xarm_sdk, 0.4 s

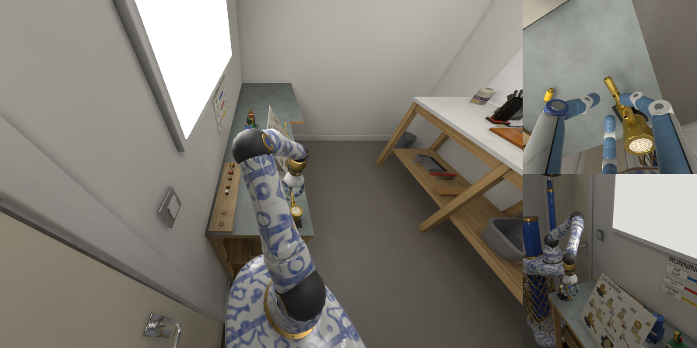R 435 -235 76, -3 4 -100, -99 -13 3, 34, tips 0 -25 146, 21 12 146, -22 13 146. Base. Camera 14 117 759, 64 -29 -71, -42 -91 0
arm.set_servo_cartesian([434.8, -235.1, 76.3, 178.4, 2.3, -82.9])
arm.set_gripper_position(202)
arm.move_thumb(0.0, -25.2, 146.4)
arm.move_index(21.2, 12.5, 146.4)
arm.move_middle(-21.5, 12.6, 146.5)
base.move(0.0, 0.0, 0.0)

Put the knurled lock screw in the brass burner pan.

arm.set_servo_cartesian([455.8, -205.6, 104.1, 182.1, -3.5, -53.0])
arm.set_gripper_position(204)
arm.move_thumb(0.0, -25.3, 146.4)
arm.move_index(20.7, 11.9, 146.3)
arm.move_middle(-21.8, 12.6, 146.4)
